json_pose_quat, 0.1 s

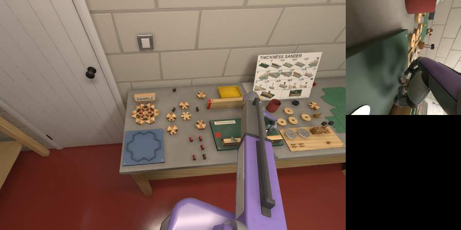R 661 -158 27, -72 -27 -64, 42 -90 -10, 16, tips 17 23 104, 17 72 105, 7 36 87, -9 31 78, -19 32 70. Base. Camera 27 196 831, 57 20 -80, 33 -94 0
{"arm": {"position": [0.661, -0.158, 0.027], "rotation": [0.048, 0.880, 0.216, -0.420], "gripper": 0.016, "thumb": [0.017, 0.023, 0.104], "index": [0.017, 0.072, 0.105], "middle": [0.007, 0.036, 0.087], "ring": [-0.009, 0.031, 0.078], "little": [-0.019, 0.032, 0.070]}, "base": [0.000, 0.000, 0.000]}

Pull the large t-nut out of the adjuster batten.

{"arm": {"gripper": 0.009, "thumb": [0.018, 0.028, 0.104], "index": [0.018, 0.067, 0.105], "middle": [0.006, 0.037, 0.087], "little": [-0.018, 0.033, 0.070]}}
